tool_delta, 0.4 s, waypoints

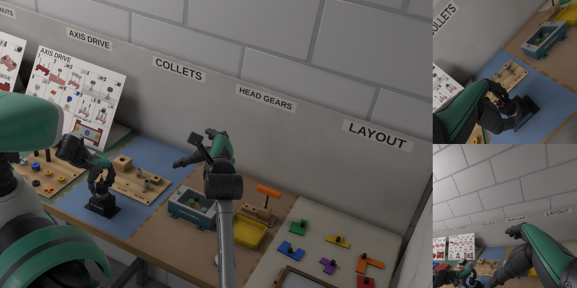R 19 665 941, -57 52 63, 59 -27 76, 96, tips 15 -12 123, 21 106 124, 4 106 125, -13 107 122, -28 104 102. L -259 1051 1236, 0 100 0, -61 0 -80, 44, tips 15 -17 125, 24 -76 126, 6 -76 125, -10 -40 66, -21 -39 60. Base. Camera 1148, 6 57 82, 99 -10 0

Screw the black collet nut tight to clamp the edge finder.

R500500500t500500500 L499499499501500399501t500500499i500500500m500500500r500500500l500500500 B500500500
